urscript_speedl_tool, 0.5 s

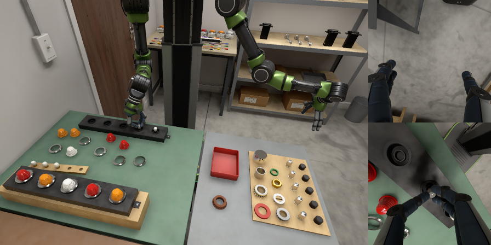R -221 702 801, 7 100 6, 72 -9 69, 3, tips 0 -8 143, 12 11 147, -12 11 147. L 726 703 878, 0 100 0, -1 0 100, 126, tips 0 75 145, 12 -74 147, -12 -74 147. Camera 761, 2 65 76, 100 -3 0

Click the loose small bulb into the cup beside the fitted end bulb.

speedl(in_tool([-0.002, 0.002, -0.022, 0.00, 0.00, 0.00]), a=5) # right
rq_move(255) # right
set_thumb([0.000, 0.000, 0.000]) # right
set_index([0.000, 0.000, 0.000]) # right
set_middle([0.000, 0.000, 0.000]) # right
speedl(in_tool([0.000, -0.001, 0.000, 0.00, 0.00, 0.00]), a=5) # left
rq_move(0) # left
set_thumb([0.000, 0.000, 0.000]) # left
set_index([0.000, 0.000, 0.000]) # left
set_middle([0.000, 0.000, 0.000]) # left
